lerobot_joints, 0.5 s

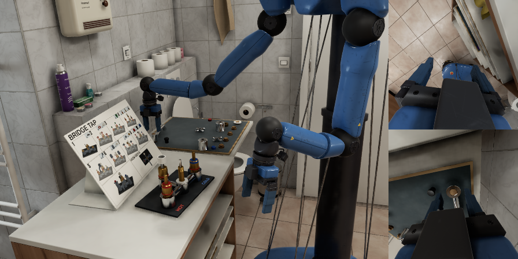R joints 43 39 58 0 -96 -87, 498 -611 956, 0 0 -100, 69 -73 0, 54. L joints 0 1 117 0 -106 0, 464 215 973, 20 0 -98, 0 -100 0, 94. Torso joints 777. Base. Camera 1003 980 1564, -39 -85 -36, -90 44 -7
{"right_j1.pos": 43.4, "right_j2.pos": 38.6, "right_j3.pos": 57.9, "right_j4.pos": -0.1, "right_j5.pos": -96.4, "right_j6.pos": -86.8, "right_grip.pos": 57, "left_j1.pos": 0.0, "left_j2.pos": 0.5, "left_j3.pos": 116.8, "left_j4.pos": 0.1, "left_j5.pos": -105.9, "left_j6.pos": 0.2, "left_grip.pos": 100, "t1.pos": 776.9, "forward.pos": 0.0, "left.pos": 0.0, "turn_left.pos": 0.0}

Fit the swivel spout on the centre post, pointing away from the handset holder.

{"right_j1.pos": 43.5, "right_j2.pos": 39.2, "right_j3.pos": 49.5, "right_j4.pos": -0.1, "right_j5.pos": -88.5, "right_j6.pos": -87.5, "right_grip.pos": 57, "left_j1.pos": 0.0, "left_j2.pos": 0.5, "left_j3.pos": 116.8, "left_j4.pos": 0.1, "left_j5.pos": -105.9, "left_j6.pos": 0.2, "left_grip.pos": 100, "t1.pos": 776.9, "forward.pos": 0.0, "left.pos": 0.1, "turn_left.pos": 0.0}
